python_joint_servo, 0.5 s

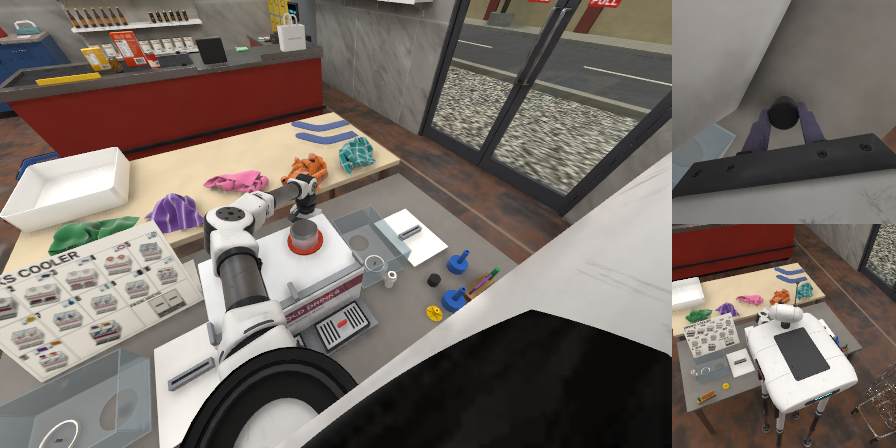R joints -5 85 112 61 82 79 -10, 790 -228 42, -12 14 -98, 71 70 1, 37. Torso joints 673. Base. Camera 238 -40 742, 58 -34 -74, -51 -86 0
arm.servo_j([-0.085, 1.492, 1.961, 1.066, 1.425, 1.382, -0.177])
arm.gripper.move(0.037)
torso.move(0.673)
base.move(0.000, 0.000, 0.000)

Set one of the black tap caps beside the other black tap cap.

arm.servo_j([-0.149, 1.696, 1.858, 1.241, 1.334, 1.539, -0.164])
arm.gripper.move(0.000)
